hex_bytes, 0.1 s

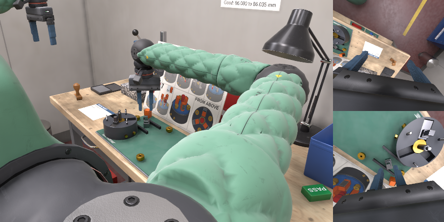R -79 417 950, 0 100 -1, -100 0 -3, 28. L -472 192 1085, 0 100 0, -80 0 61, 110. Camera 508, 0 41 91, 100 0 0

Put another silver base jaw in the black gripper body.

8037FC82D800800800BDC800800800800800800000
